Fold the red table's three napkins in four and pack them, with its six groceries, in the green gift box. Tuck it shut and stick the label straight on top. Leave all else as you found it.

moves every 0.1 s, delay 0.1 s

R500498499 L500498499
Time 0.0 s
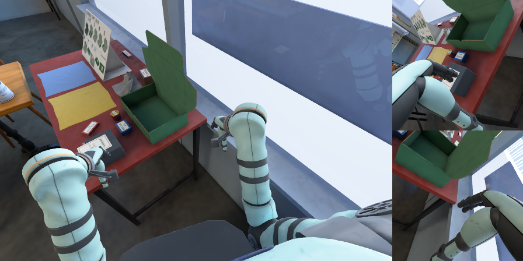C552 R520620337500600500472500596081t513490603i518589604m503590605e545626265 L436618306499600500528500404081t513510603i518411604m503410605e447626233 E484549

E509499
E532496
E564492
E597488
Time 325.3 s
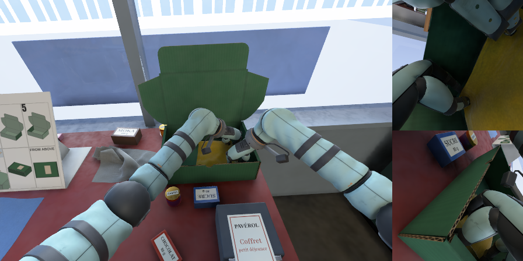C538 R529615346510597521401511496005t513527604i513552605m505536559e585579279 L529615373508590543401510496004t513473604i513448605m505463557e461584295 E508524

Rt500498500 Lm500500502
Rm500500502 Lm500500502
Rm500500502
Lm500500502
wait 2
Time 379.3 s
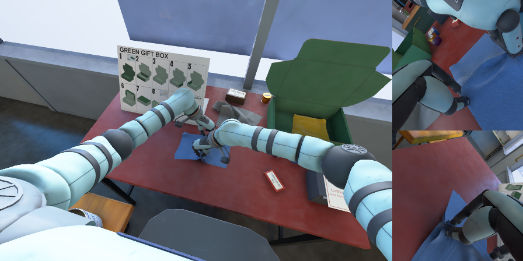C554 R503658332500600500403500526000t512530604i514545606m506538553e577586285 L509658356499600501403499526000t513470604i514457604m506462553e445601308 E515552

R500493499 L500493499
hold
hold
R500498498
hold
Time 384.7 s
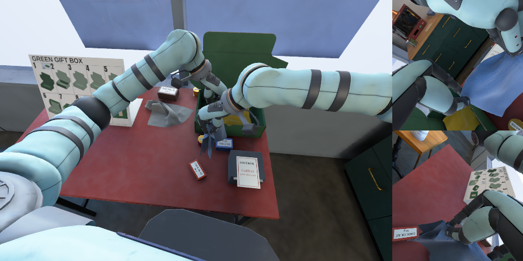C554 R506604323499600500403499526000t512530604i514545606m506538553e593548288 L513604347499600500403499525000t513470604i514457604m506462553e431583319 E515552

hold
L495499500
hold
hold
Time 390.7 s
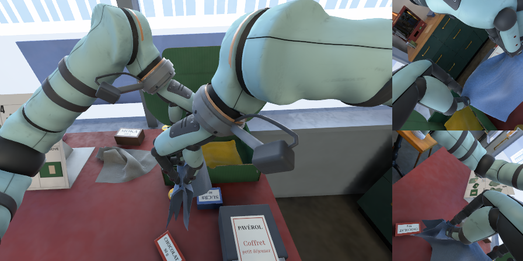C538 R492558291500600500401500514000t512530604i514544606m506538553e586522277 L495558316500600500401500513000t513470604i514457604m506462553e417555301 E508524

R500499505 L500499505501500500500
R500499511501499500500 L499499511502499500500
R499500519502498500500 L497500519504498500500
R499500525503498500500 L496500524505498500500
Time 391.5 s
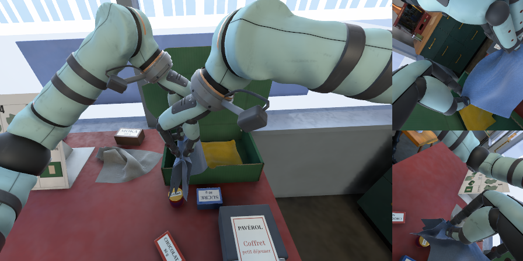C538 R491558307500600505400500508000t512530604i514545606m506538553e582527281 L493558332500599510400499509000t513470604i514457604m506462553e419555302 E508524

R498499526503498500500 L496499525506498500500
R498500526503498500500 L496499525506497500500
R498500526503498500500 L496499526506497499500
R498499527504498500500 L496499527506498499500
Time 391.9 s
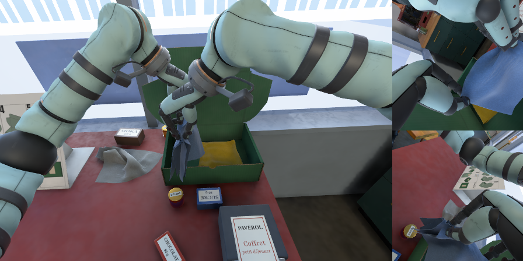C538 R490558320500600509400500505000t512530604i514545606m506538553e577530284 L491558345499598518400498505000t513470604i514457604m506462553e421555303 E508524

R497500529504498500500 L496500529506498500500e515504504
R497501531504498500500 L495501531506497500500
R497502532504498500500 L495503532506497500500
R496502532504498500500 L495503531506498500500
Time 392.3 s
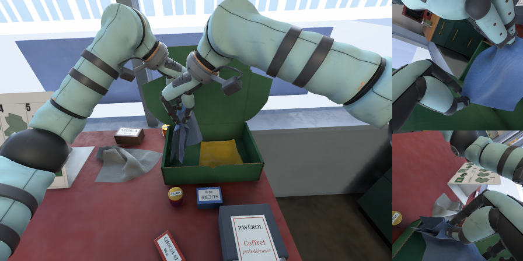C538 R488558333500599513400500501000t512530604i514545606m506538553e568533286 L488558359499597526400499502000t513470604i514457604m506462553e426555304 E508524

R496504528505498500500 L495503527507498499500
R496504523505498500500 L495504522507498499500
R497505515504499500500 L496506515506498500500
R498508508504499500500 L497508509505498500500
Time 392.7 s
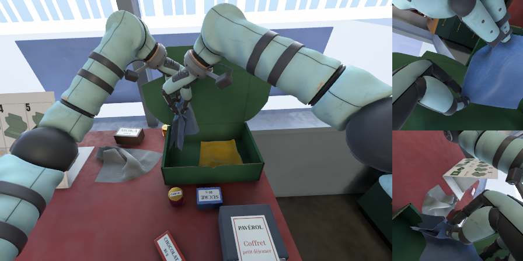C538 R486561346499598519400500498000t512530604i514545606m506538553e558536288 L486561371499594534400500499000t513470604i514457604m506462553e431555304 E508524

R498514504e495507501 L498513504
R498520501502500500500 L498519501502499500500
R499526500502500500500 L498526500
R499529500502500500500 L498531500501500500500
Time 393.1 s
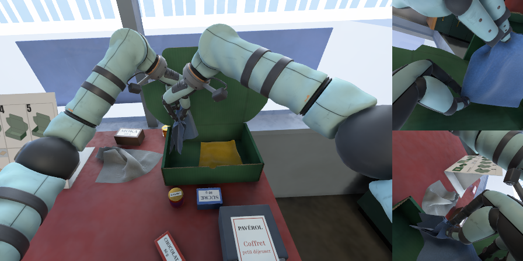C538 R485569348500598522400500497000t512530604i514545606m506538553e556539289 L485569373499592538400500497000t513470604i514457604m506462553e429560304 E508524

R499526499 L499526500
R500519499501500500500 L500519499
R500509498 L500509498
hold
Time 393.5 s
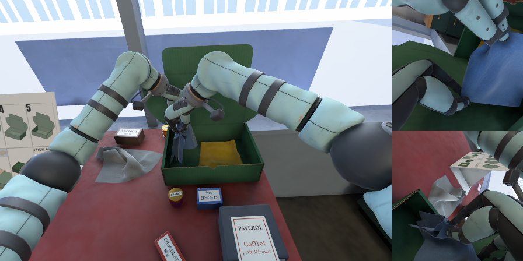C538 R485580349500597524400500497000t512530604i514544606m506538553e558546289 L484580374499592539400500497000t513470604i514457604m506462553e427568302 E508524

hold
hold
hold
hold
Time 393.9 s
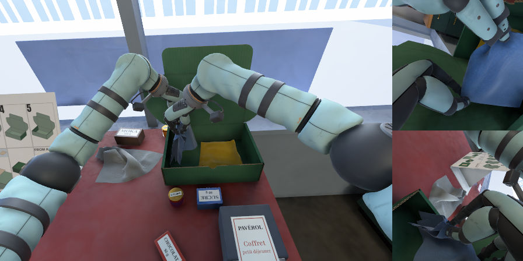C538 R484580349500597524400500497000t512530604i514544606m506538553e558546289 L484580374499592539400500497000t513470604i514457604m506462553e427569302 E508524

L501499498
hold
hold
L501498498
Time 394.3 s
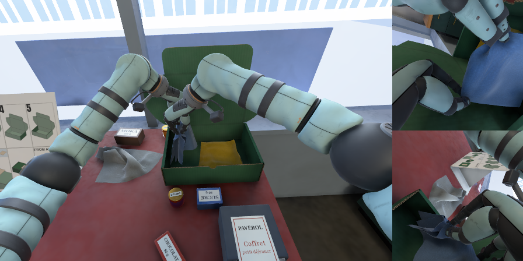C538 R484580349500597524400500497000t512530604i514544606m506538553e558546289 L484580374499592539400500497000t513470604i514457604m506462553e427569302 E508524

hold
hold
hold
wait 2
R497502498 L497502498
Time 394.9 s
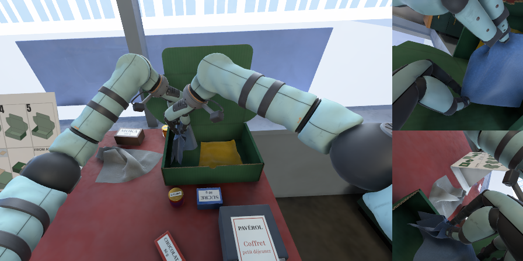C538 R484580349500597524400500497000t512530604i514544606m506538553e558546289 L484580374499592539400500497000t513470604i514457604m506462553e427569302 E508524

R493507498 L493507498
R493512498 L492512499
R495516498 L494516499
R501518498 L500517498
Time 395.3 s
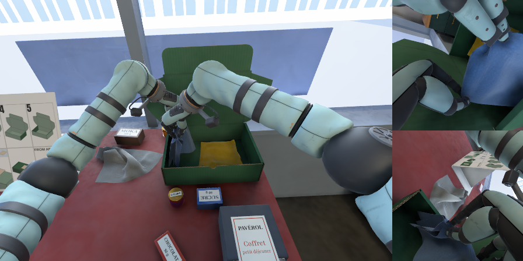C538 R482584349500597524400500497000t512530604i514544606m506538553e556548289 L481585374499592539400500497000t513470604i514457604m506462553e425571301 E508524

R507516498 L507516498
R514508498 L515508499
R520500499e516501499 L520500499
R524497499e518499499 L523496499
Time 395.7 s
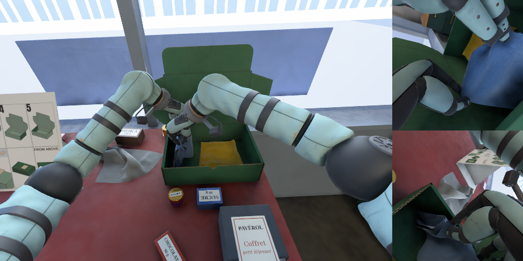C538 R485590349500597524400500497000t512530604i514544606m506538553e559552289 L485590374499592538400500497000t513470604i514457604m506462553e426575300 E508524

R525496499 L525496499
R524498499 L524498499
R523499499 L523499498
R523500499 L522500499
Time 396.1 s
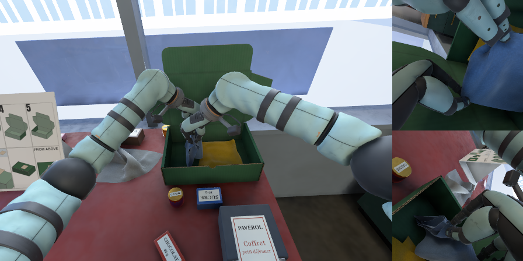C538 R496590349499597524400500497000t512530604i514544606m506538553e568552289 L495590374499592538400500497000t513470604i514457604m506462553e433573302 E508524

R523501499 L523500499
R522502499 L522503499
R521504499 L521504498
R521506499 L521505498
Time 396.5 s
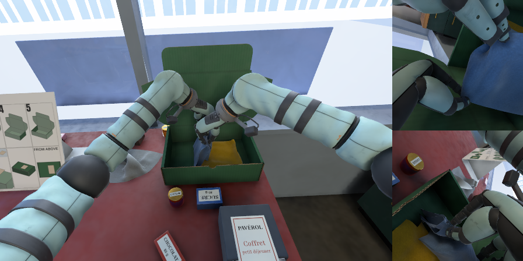C538 R506591349499597524400500497000t512530604i514544606m506538553e576554287 L505591374499592538400500497000t513470604i514457604m506462553e441572303 E508524

R521507499 L520507499
R520508499 L519508499
R519510499500500499500 L519509498501500499500
R518511499e508505497 L518511499
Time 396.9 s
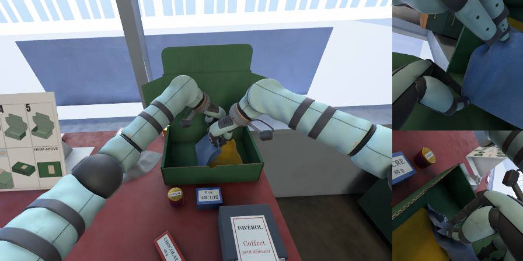C538 R513594349499597524400500497000t512530604i514544606m506538553e582556285 L513595374499592538400500497000t513470604i514457604m506462553e448571303 E508524

R518512500500500499500 L517511499500500499500
R516512499500500498500 L516512498500500498500
R515513499500500498500 L515513498501500497500
R514515499500500497500 L514514499501500497500
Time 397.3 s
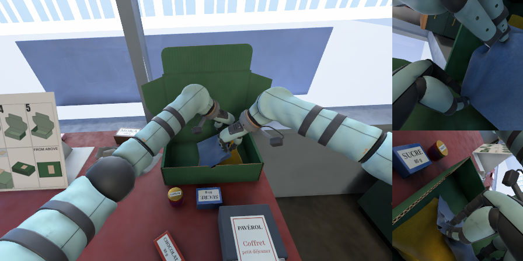C538 R521600349501597524400502497000t512530604i514544606m506538553e586559283 L521601374501592539400502497000t513470604i514457604m506462553e455572301 E508524

R513515499501500497500 L513515498500500497500
R513516499501500497500 L512516498500500497500
R512516499500500497500 L511516498
R508513499 L508512498501500498500
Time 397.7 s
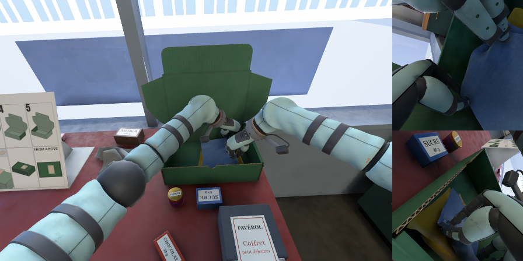C538 R528609350505597524400506497000t512530604i514544606m506538553e589562282 L528609375505592539400506498000t513470604i514457604m506462553e460573300 E508524

R505509499500500498500 L505508497
R502503499 L501504497500500499500
hold
hold
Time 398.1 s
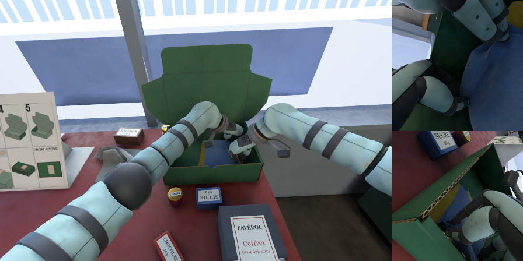C538 R530613350508597524400509497000t512530604i514544606m506538553e589564281 L530613375507592539400508498000t513470604i514457604m506462553e464574299 E508524

hold
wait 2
L497497496
hold
hold
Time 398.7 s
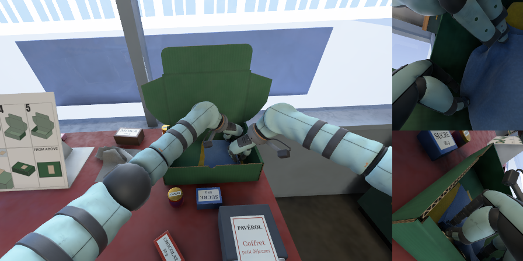C538 R530613350508597524400509497000t512530604i514544606m506538553e589564281 L530613375507592539400508498000t513470604i514457604m506462553e463574299 E508524

hold
R499499499t502509497i502489496 Lt501493498i501506498
Rt501503499i500497499m500499503 Lt500498499i500499499m500501503
Rt501495500i499508500m500499507 Lt500505501i499490501m500503505
Rt501491500i499514500m500500507 Lt500509501i499486501m500501508
Rt501491500i499514499m500501506 Lt500510501i499486501
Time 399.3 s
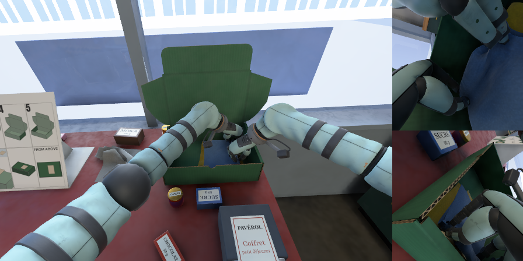C538 R530613350508597524400509497000t512529604i514546606m506537555e589564281 L530613375507592539400508498000t513471604i514455604m506463555e463574299 E508524

Rt500494500i499509499 Lt500506500i499492500
Ri500503500 Li500497500
Rm500499501 Lm499500502
hold
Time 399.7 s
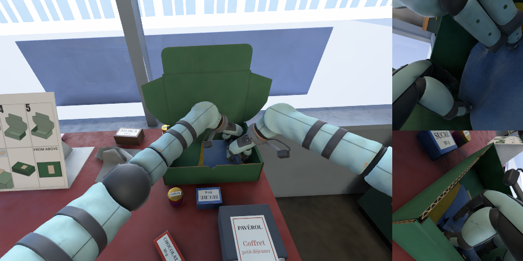C538 R530613350508597524400509497015t513521604i513558605m506538561e589564281 L530613375507592539400508498014t513479604i513442605m506463561e463574299 E508524

Li500501500
Rm500500501
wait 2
R500496498t500501500 L499496497
R500493498 L500493497
R500489498 L500489497
R500485498 L500486496
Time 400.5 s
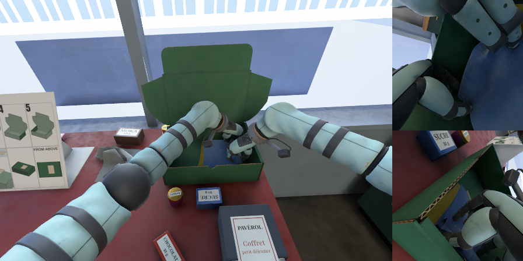C538 R530612350508597524400509497014t513521604i513558606m506537562e589564281 L530612374507592539400508498014t513479604i513442605m505463562e463574299 E508524

R499483498 L499483495
R499483497 L498481495
R499480497499501501500 L496479494
R498477496498501501500 L493476493499500501500
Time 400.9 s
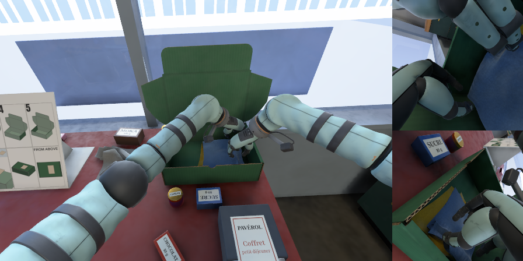C538 R531605349508597524400509497014t513521604i513558606m506537562e590561281 L530605374506592539400508497014t513479604i513442605m505463562e461573300 E508524

R496476494497500501500 L488473492
R495474493497500501500e496485502 L483471490499500501500
R496474492497500501500e498485501 L479472489499500501500
R497475490497500501500e499488501 L477473488499500501500
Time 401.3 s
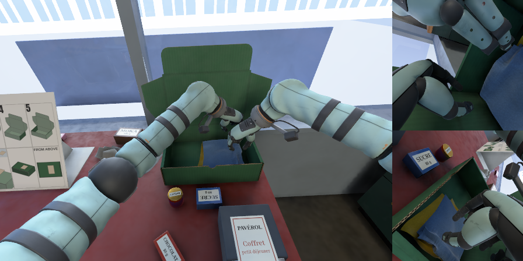C538 R529596347506598520400507497014t513521604i513558606m506537562e590555281 L526595371505592538400507497014t513479604i513442605m505463562e455572301 E508524

R498478489497501502500e503491498 L477477488498499501500
R499479488498502503500 L477480489498498501500
R500481484499503503500 L474482488497498501500
R501482480499503502500 L471482487497497501500
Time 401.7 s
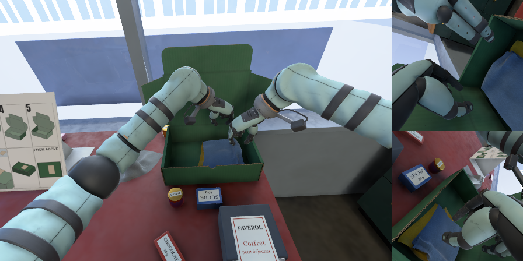C538 R529586343503599517400504499014t513521604i513558606m506537562e593550280 L516585366503593537400505495014t513479604i513442605m505463562e445572303 E508524

R501483477498503502500 L468484487497497501500
R500484476498504503500 L467486487496497501500
R500488480 L472490488
R501492485499502501500 L480493491498499501500
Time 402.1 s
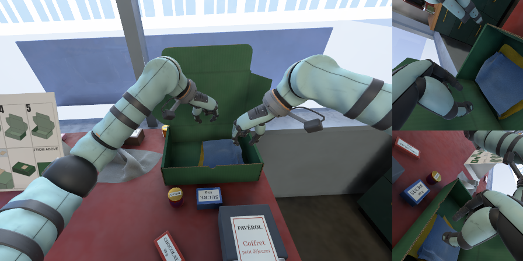C538 R529579334501599515400500504014t513521604i513558606m506537562e600546275 L502579361500595533400503491014t513479604i513442605m505463562e433571303 E508524

R501495491499501501500 L489496496
L496498498499499500500
hold
hold
